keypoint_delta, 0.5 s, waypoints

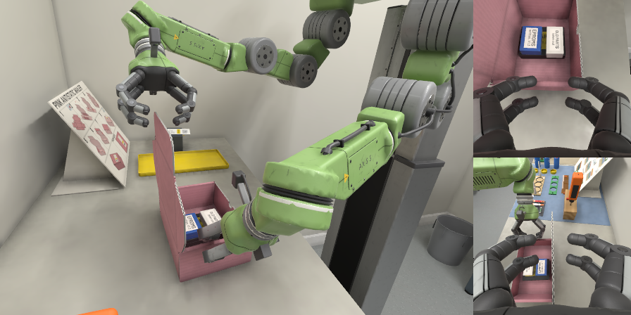R -125 123 447, 31 64 -70, -91 -1 -42, 43, tips 18 -30 130, 18 29 130, -18 29 131, -18 -29 130. L 12 338 386, -25 78 57, 91 -1 41, 43, tips 19 30 130, 18 -29 130, -18 -29 131, -18 29 131. Base. Camera 410, 3 39 92, 100 -7 0

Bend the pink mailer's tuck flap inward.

R500536501503499502495499498t500500500i500500500m500500500r500500500 L501516501504501501496501497t500499500i500500500m500500499r500500499 B500500500
